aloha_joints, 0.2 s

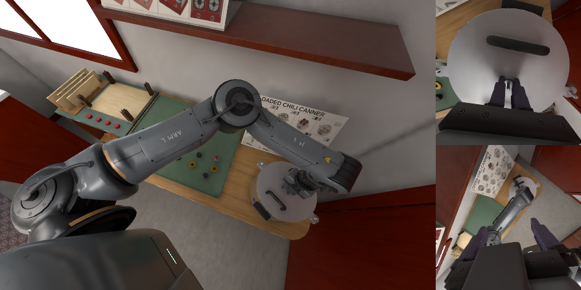R joints 153 1 -138 52 74 110 -54, 450 -13 745, 16 11 -98, -31 -94 -16, 94. L joints 97 -7 -113 72 -69 14 -15, 492 -69 171, 0 0 -100, -8 -100 0, 17. Torso joints 766. Base. Head 47 63. Camera 203 46 789, 31 33 -89, 73 -68 0
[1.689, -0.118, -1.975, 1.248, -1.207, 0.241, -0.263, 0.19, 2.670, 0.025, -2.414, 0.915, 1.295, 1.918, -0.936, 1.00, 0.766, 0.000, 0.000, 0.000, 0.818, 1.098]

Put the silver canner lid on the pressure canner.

[1.687, -0.118, -1.975, 1.248, -1.206, 0.240, -0.263, 0.54, 2.670, 0.025, -2.414, 0.914, 1.294, 1.918, -0.936, 1.00, 0.766, 0.000, 0.000, 0.000, 0.818, 1.098]
